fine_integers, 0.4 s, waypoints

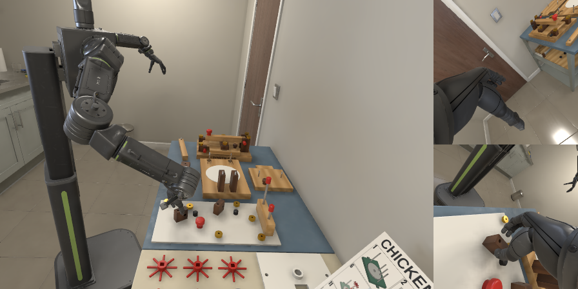R 210 -514 921, 26 2 -97, -4 100 1, 35, tips 12 16 105, 20 63 106, 6 63 105, -9 34 56, -18 33 50. L 531 532 1203, 0 0 -100, -82 57 0, 81, tips 13 10 103, 18 -89 104, 3 -90 105, -11 -90 102, -24 -88 86. Base. Camera -93 -1118 1469, 54 74 -41, 83 -55 10
21013,-51407,92063,-619,28776,162,3469,1231,1606,10461,1997,6329,10563,571,6340,10492,-870,3355,5555,-1833,3323,4962,53138,53195,120329,-14509,27864,-31,8060,1267,1035,10330,1774,-8905,10425,333,-8956,10524,-1054,-9010,10210,-2365,-8790,8573,0,0,0

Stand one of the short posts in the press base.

20993,-51455,89374,-521,28788,9,2135,1237,2254,10462,1997,5391,10564,569,5709,10591,-874,3394,5532,-1785,3324,4896,53158,53177,120316,-14511,27867,-30,8060,1267,1035,10330,1774,-8905,10425,333,-8956,10524,-1054,-9010,10210,-2366,-8790,8573,-8,-4,6
